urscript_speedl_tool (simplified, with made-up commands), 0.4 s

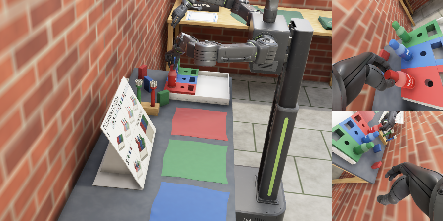R 89 723 2297, -38 91 19, -46 0 -89, 50, tips 12 8 104, 20 70 106, 6 71 105, -8 34 55, -18 32 50. L 70 828 1901, -9 100 -3, 47 1 -88, 19, tips 11 -22 104, 20 -54 105, 4 -54 105, -8 -37 47, -18 -35 43. Base. Camera 996, 2 50 87, 100 -4 0

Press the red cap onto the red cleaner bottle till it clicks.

right: speedl(in_tool([-0.001, 0.000, 0.001, 0.00, 0.00, 0.00]), a=5)
right: rq_move(96)
right: set_thumb([0.000, 0.000, 0.000])
right: set_index([0.000, 0.000, 0.000])
right: set_middle([0.000, 0.000, 0.000])
right: set_ring([0.000, 0.000, 0.000])
right: set_little([0.000, 0.000, 0.000])
left: speedl(in_tool([-0.002, -0.003, -0.020, 0.00, 0.00, 0.00]), a=5)
left: rq_move(241)
left: set_thumb([0.002, 0.000, 0.000])
left: set_index([0.000, 0.000, 0.000])
left: set_middle([0.000, 0.000, 0.000])
left: set_ring([0.000, 0.000, 0.000])
left: set_little([0.000, 0.000, 0.000])
set_base([0.000, 0.000, 0.000])
